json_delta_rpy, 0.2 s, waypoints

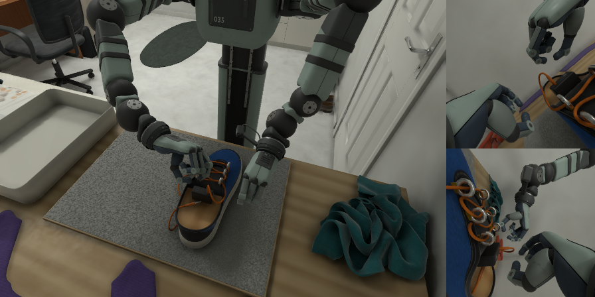R 642 83 150, 58 48 -66, -22 87 45, 7, tips 14 25 90, 15 53 91, 6 36 62, -8 34 55. L 632 181 115, 54 -17 -83, -84 0 -54, 7, tips 15 -25 91, 15 -54 92, 5 -36 62, -8 -34 55. Base. Camera 939 224 582, -68 -19 -71, -30 95 3

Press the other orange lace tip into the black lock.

{"right": {"position": {"x": 2.7, "y": -2.0, "z": 1.7}, "rotation": {"roll": 0.8, "pitch": 11.0, "yaw": -5.9}, "thumb": {"thumb_x": 0.1, "thumb_y": -0.9, "thumb_z": 0.0}, "index": {"index_x": -0.1, "index_y": -0.8, "index_z": -0.1}, "middle": {"middle_x": 0.0, "middle_y": 0.0, "middle_z": 0.1}, "ring": {"ring_x": 0.0, "ring_y": 0.0, "ring_z": -0.3}}, "left": {"position": {"x": -0.1, "y": 0.1, "z": 0.1}, "thumb": {"thumb_x": -0.2, "thumb_y": 0.1, "thumb_z": 0.0}, "index": {"index_x": 0.7, "index_y": -0.4, "index_z": 0.0}, "middle": {"middle_x": 0.0, "middle_y": -0.1, "middle_z": 0.2}, "ring": {"ring_x": 0.0, "ring_y": 0.0, "ring_z": -0.3}}, "base": {"forward": -0.4, "left": 0.7, "turn_left": 0.0}}
